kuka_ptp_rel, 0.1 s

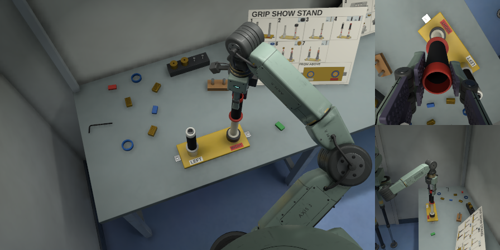R joints 75 112 -66 93 -65 111 -24, 648 -184 1084, 0 -1 -100, -79 62 -1, 31. Torso joints 618. Base. Camera 186 81 1893, 47 -10 -88, -32 -95 -6

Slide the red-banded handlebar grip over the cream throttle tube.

PTP_REL {A1 0.40, A2 0.53, A3 -0.22, A4 0.22, A5 0.49, A6 -0.38, A7 3.36}
GRIP(0.2)
